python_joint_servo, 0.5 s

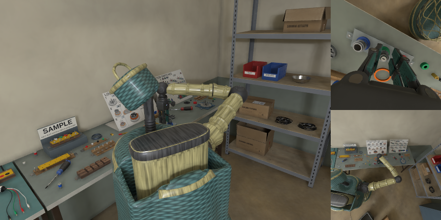R joints 123 64 72 122 109 93 26, 587 -297 86, 0 0 -100, -50 86 0, 28. Torso joints 401. Base. Camera -663 253 735, 84 -38 -39, -43 -90 -6
arm.servo_j([2.148, 1.122, 1.260, 2.131, 1.894, 1.624, 0.452])
arm.gripper.move(0.028)
torso.move(0.401)
base.move(0.000, 0.000, 0.000)

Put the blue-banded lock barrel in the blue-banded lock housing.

arm.servo_j([2.178, 1.113, 1.272, 2.113, 1.926, 1.653, 0.447])
